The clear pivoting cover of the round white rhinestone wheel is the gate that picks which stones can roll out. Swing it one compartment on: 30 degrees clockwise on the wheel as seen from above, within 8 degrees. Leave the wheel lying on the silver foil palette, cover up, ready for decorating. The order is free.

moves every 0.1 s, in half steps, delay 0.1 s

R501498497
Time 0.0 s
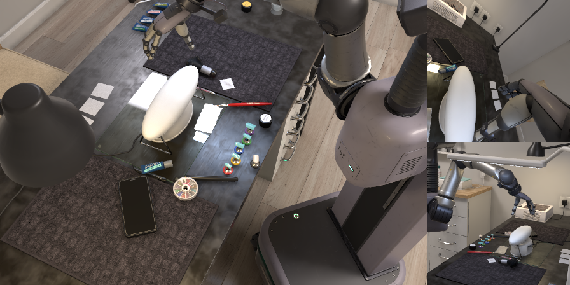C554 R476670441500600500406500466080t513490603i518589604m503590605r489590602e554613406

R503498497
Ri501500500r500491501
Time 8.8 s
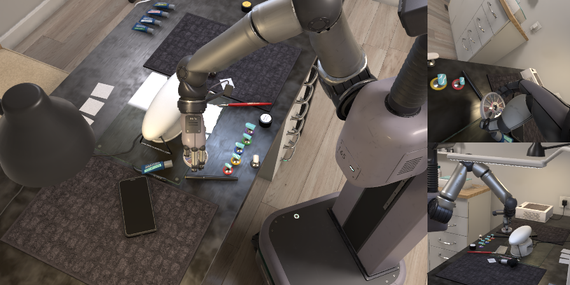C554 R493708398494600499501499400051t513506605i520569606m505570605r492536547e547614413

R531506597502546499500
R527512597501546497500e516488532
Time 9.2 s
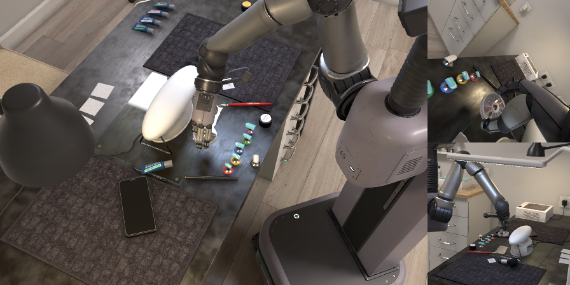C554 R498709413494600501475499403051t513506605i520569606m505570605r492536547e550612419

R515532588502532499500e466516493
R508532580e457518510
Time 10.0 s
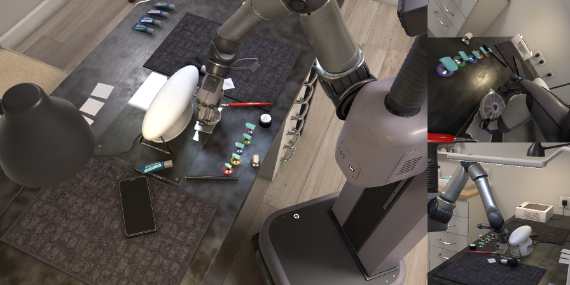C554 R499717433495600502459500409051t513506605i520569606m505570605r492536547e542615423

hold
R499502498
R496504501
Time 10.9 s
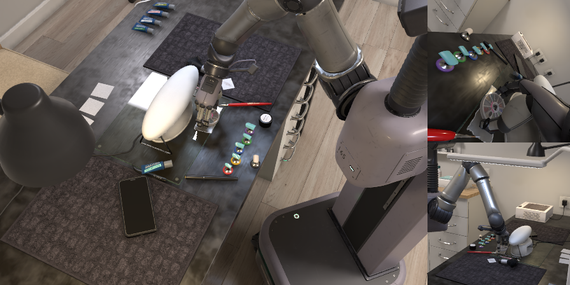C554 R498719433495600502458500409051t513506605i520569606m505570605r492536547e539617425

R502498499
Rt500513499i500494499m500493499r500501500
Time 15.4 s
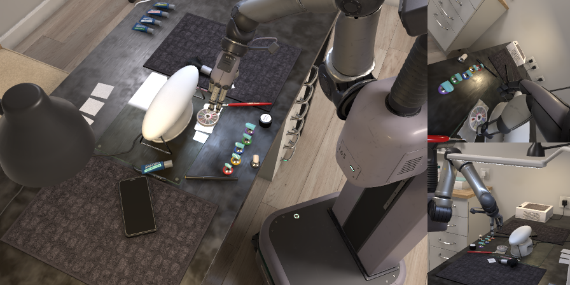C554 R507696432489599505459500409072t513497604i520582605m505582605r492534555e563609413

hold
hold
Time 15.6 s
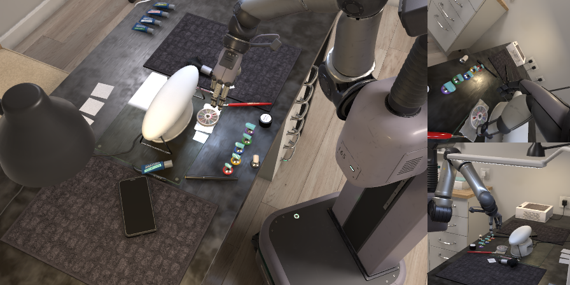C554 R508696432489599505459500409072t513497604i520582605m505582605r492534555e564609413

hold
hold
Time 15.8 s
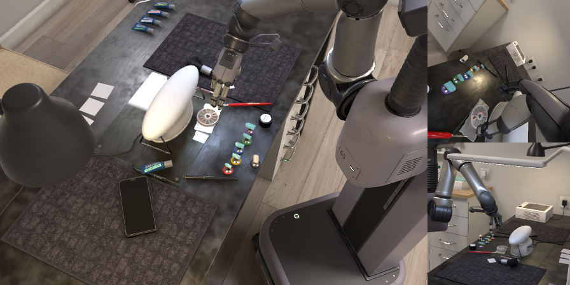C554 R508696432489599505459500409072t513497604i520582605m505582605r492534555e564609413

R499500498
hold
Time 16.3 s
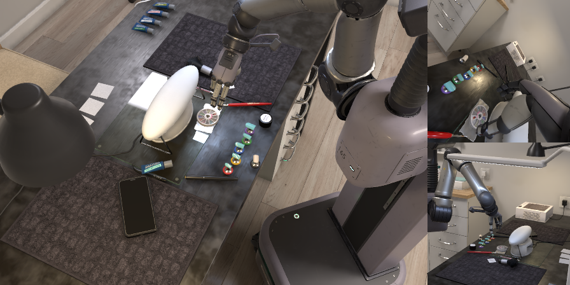C554 R508696432489599505459500409072t513497604i520582605m505582605r492534555e563609413

done
